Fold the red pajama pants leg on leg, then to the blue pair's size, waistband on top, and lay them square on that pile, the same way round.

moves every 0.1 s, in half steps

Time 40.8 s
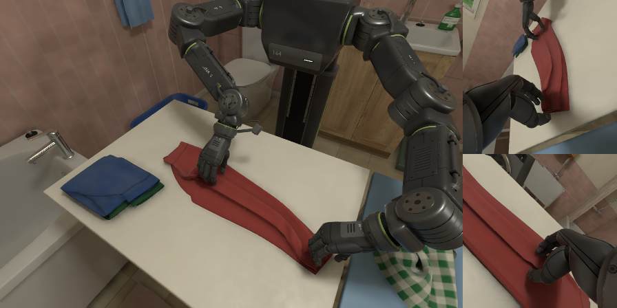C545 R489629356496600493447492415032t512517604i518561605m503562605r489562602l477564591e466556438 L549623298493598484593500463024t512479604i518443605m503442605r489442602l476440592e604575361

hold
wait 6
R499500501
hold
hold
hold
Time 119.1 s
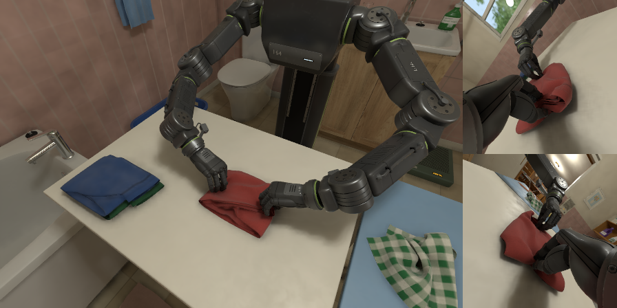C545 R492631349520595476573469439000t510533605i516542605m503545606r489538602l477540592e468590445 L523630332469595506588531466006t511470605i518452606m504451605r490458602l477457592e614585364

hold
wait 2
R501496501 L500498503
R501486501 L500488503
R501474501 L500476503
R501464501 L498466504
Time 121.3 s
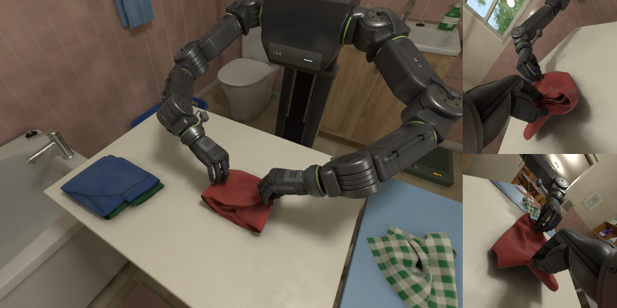C545 R493620348520595477573469439000t510534605i518542605m503545606r489538602l477540592e466585444 L522619333469595507589531466006t511470604i518452606m504451605r490458603l477457592e615580363

R500458503 L493458507
R498454504494504503500 L487452510494496503500
R494452506494504503500 L483452511494496503500e496476493
R483450508494506503500 L473450515494496503500
R471450514496506504500e477474516 L464450518493496501500
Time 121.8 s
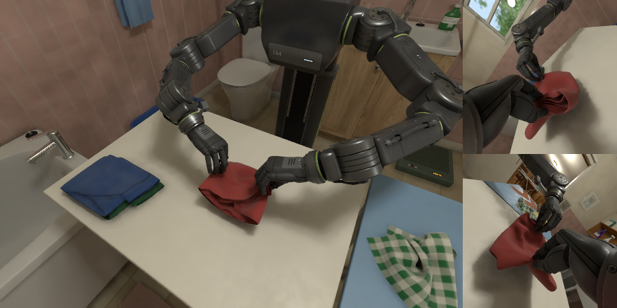C545 R492610348517595473572469438000t510534605i518542605m503545606r489538602l477540592e462582446 L519610334468595503589531467006t511470604i518452606m504451605r490458603l477457592e616576362

R459454518494506506500e473472521 L451454522493496501500
R446462521494504506500 L446462524491496503500
R444474523494504506500 L441472526493496504500
R443480521 L442480523494496503500
R446488521497504503500 L443486521497496503500
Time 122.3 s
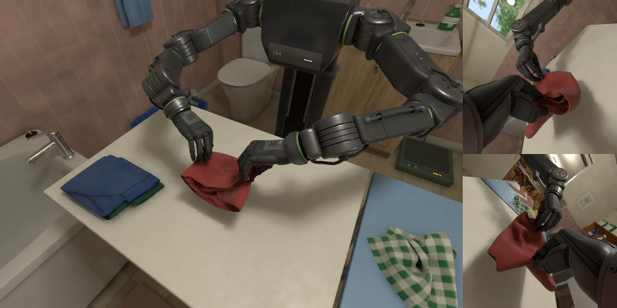C545 R482604351513594469571469437000t510534605i518542605m503545606r489538602l477540592e457578451 L509603338466594497589531467006t511470604i518452606m504451605r490458603l477457592e611573361

R447492520 L446490521496496501500
R450494520497504503500 L450494520
R454496519 L452494519496496501500
R459496518497502503500 L459496515
R466496513 L464496515
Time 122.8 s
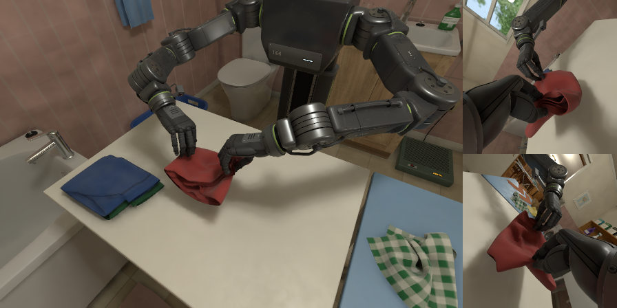C545 R472603354511594467570469436000t510534605i518542605m503545606r489538602l477540592e454578455 L499602341466594495590531469006t511470604i518452606m504451605r490458603l477457592e603572360

R477498511499502501500 L477498511499498501500
hold
hold
L500498503499500501500
R501498501
hold
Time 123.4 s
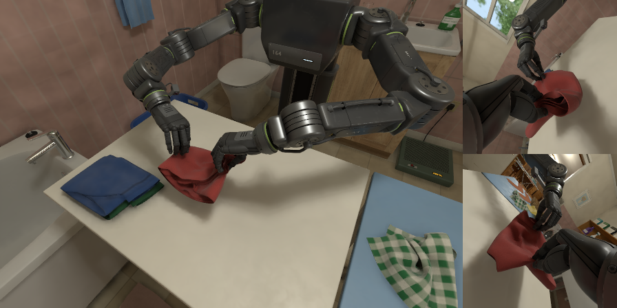C545 R469603355510594467570469435000t510534605i518542605m503545606r489538602l477540592e454578456 L495602342466594494590531469006t511470604i518452606m504451605r490458603l477457592e601572360

hold
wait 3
B501497501
B506489502
L500498503 B514475505
B521462508
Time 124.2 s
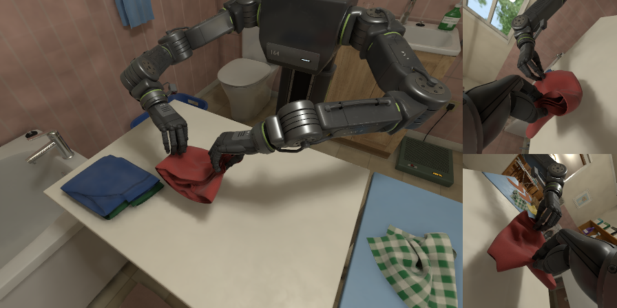C545 R467602355510594467570470435000t510534605i518542605m503545606r489538602l477540592e449578456 L494601342465593493590532470006t511470604i518452606m504451605r490458603l477457592e596572361

B526452510
B529448510
B529447511
B527451510
B522459509
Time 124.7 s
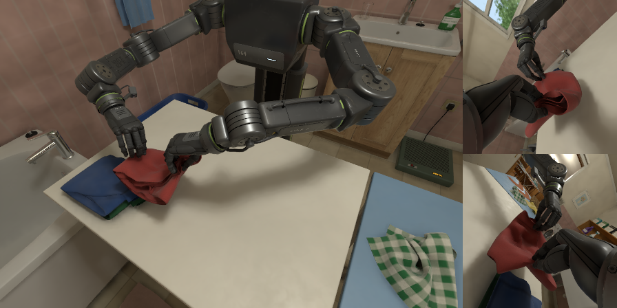C545 R440603354512594467572469438000t510534605i518542605m503545606r489538602l477540592e421578454 L467602342466594492591531473006t511470604i518452606m504451605r490458603l477457592e572572365

B516471506
B508485503
hold
hold
hold
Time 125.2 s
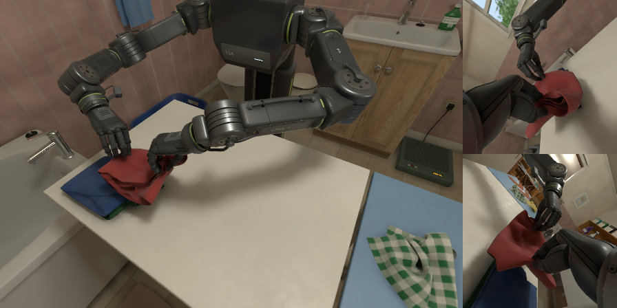C545 R433602353512594467573469439000t510534605i518542605m503545606r489538602l477540592e412578453 L460602341466594492591531474006t511470604i518452606m504451605r490458603l477457592e565572366

hold
hold
hold
hold
hold
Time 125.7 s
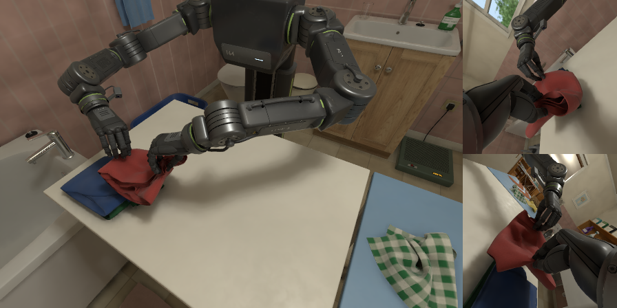C545 R433602353512594467573469439000t510534605i518542605m503545606r489538602l477540592e412578453 L460602341466594492591531474006t511470604i518452606m504451605r490458603l477457592e564572366

hold
hold
hold
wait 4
R493498504 L494498503
R486498505 L486498503
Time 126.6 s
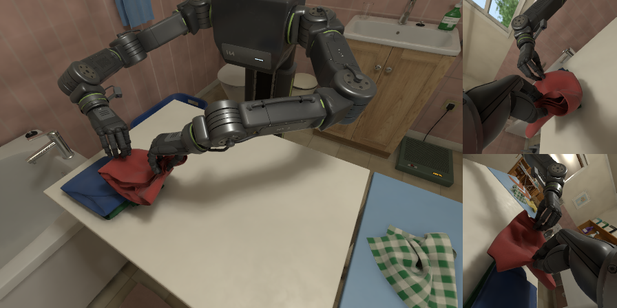C545 R432602353512594467573469439000t510534605i518542605m503545606r489538602l477540592e412578453 L460602341466594492591531474006t511470604i518452606m504451605r490458603l477457592e564572366

R477498505499502501500 L477498502499502501500
R473498506 L472498502
R467498506499504501500 L467498504497502500500
R464498509499504501500 L466498505
R462500509499504501500 L463498505497502500500
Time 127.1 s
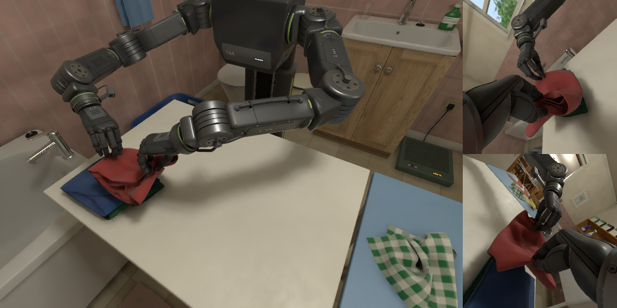C545 R426602354511594466572469438000t510534605i518542605m503545606r489538602l477540592e412578454 L454602341466594491591531473006t511470604i518452606m504451605r490458603l477457592e558572366

R459500512499504501500 L460498505
R456500512499504501500 L456500506497502503500
R453500512497506503500 L455500508497502503500
R452500513 L453500509496502501500
R450500515497504503500 L452500510
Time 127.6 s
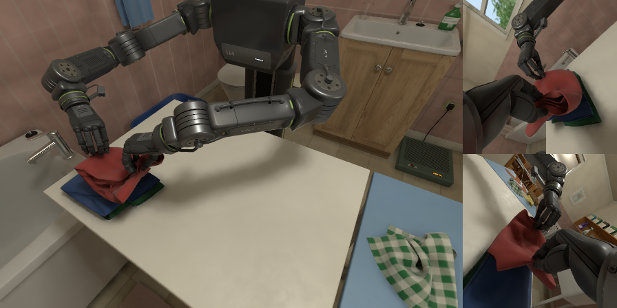C545 R417603356509593465571469436000t510534605i518542605m503545606r489538602l477540592e410578456 L445602342465593490590531471006t511470604i518452606m504451605r490458603l477457592e549573367

R449502516 L450502512497502500500
R444506517 L446504513
R444510517500502500500 L446510516
R446516519 L447516514
R454520516 L457522513
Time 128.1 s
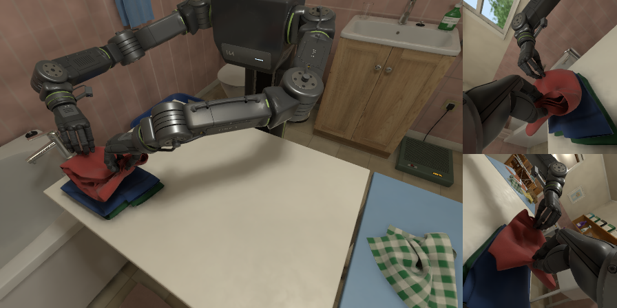C545 R406605359509593464570469436000t510534605i518542605m503545606r489538602l477540592e410578457 L434604345465593490590531470006t511470604i518452606m504451605r490458603l477457592e538573370

R463524513 L470526509
R474532511 L486534505e473512512
R483538508 L494542503e483516511
R489544505 L499546499
R491544503 L500544497
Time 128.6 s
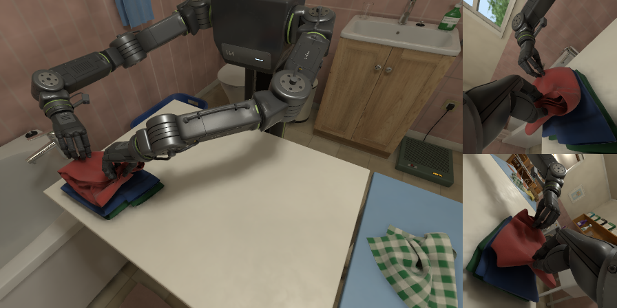C545 R401611361509593464570469436000t510534605i518542605m503545606r489538602l477540592e411580456 L430611345465593490590531470006t511470604i518452606m504451605r490458603l477457592e533576373

R493542498 L502540493
R493538496 L500536492
R494534494 L500534492
R494530497 L503530492
R496528498 L504528493
